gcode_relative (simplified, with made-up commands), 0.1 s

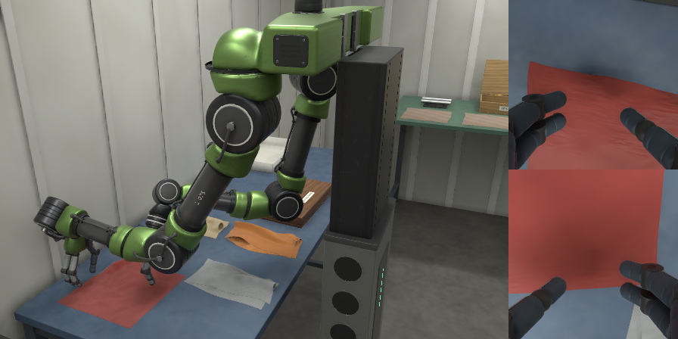R 423 102 912, 0 -2 -100, -1 -100 2, 50, tips 0 -34 146, 12 33 147, -12 33 147. L 618 190 910, 0 2 -100, 5 -100 -2, 50, tips 0 34 145, 12 -33 147, -12 -33 147. Base. Camera -304 1018 1690, 39 -84 -38, -91 -42 -1

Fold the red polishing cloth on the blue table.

T1 G91 G1 X0.8 Y4.5 Z0.9 A-0.1 B0.1 C-0.5 S58.3
T1 M100 (thumb) 0.0 3.5 0.0
T1 M100 (index) 0.0 -3.7 0.0
T1 M100 (middle) 0.0 -3.6 0.0
T2 G91 G1 X-1.0 Y-4.3 Z1.0 A0.0 B0.0 C-0.3 S59.0
T2 M100 (thumb) 0.0 -1.9 0.0
T2 M100 (index) 0.0 2.6 0.0
T2 M100 (middle) 0.0 1.9 0.0
